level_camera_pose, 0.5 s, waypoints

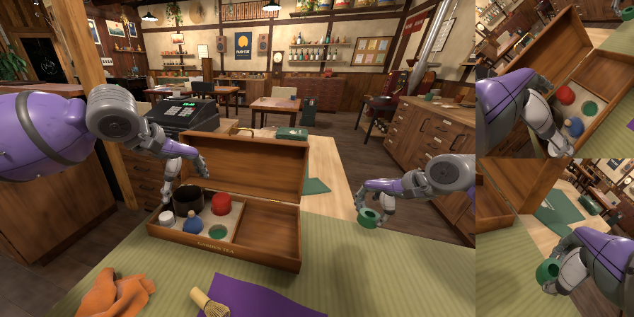R 364 369 378, 0 100 0, -19 0 98, 43, tips 15 16 124, 24 73 126, 6 74 125, -10 41 59. L -123 265 364, 0 100 0, -55 0 -83, 96, tips 15 15 122, 21 -109 123, 4 -109 124, -13 -109 120. Base. Head 29 28. Camera 468, 0 46 89, 100 0 0
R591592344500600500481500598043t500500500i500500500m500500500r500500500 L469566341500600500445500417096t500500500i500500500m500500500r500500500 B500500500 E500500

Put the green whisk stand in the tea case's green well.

R561590345500600500464500593028t501515498i499492499m500493498r500502497 Lt500501500i499500500r500499500
